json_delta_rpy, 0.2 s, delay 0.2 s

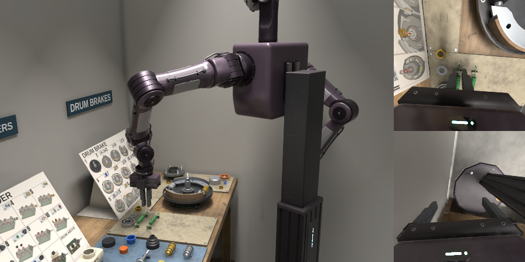R 26 -233 727, 0 -1 -100, -71 71 -1, 110. L 334 398 910, 0 0 -100, -88 -48 0, 11. Base. Camera -675 1167 1502, 67 -70 -24, -73 -68 -2

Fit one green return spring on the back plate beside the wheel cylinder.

{"left": {"position": {"x": -0.4, "y": -0.6, "z": -10.0}}}
